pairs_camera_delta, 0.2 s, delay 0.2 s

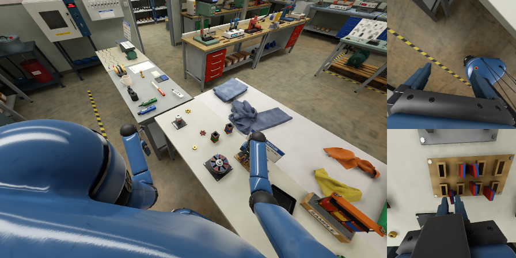R 341 188 863, 0 62 79, 69 57 -45, 18. L -328 135 827, -2 57 82, 88 39 -26, 94. Base. Camera 862, 0 -62 -78

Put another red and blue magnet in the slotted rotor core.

R: position x=+0 y=+10 z=+13 | L: position x=+0 y=+0 z=+0 | base forward=+0 left=+0 turn_left=+0.0
